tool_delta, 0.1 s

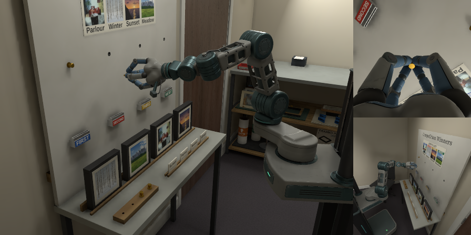R -175 341 1257, -86 22 46, -19 -98 11, 11, tips 0 -14 157, 13 0 158, 0 15 157, -17 0 157. Camera 809, 0 38 92, 100 -1 0

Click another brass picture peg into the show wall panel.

R477546515482500500489t500507497i488500494m500488494r512500494
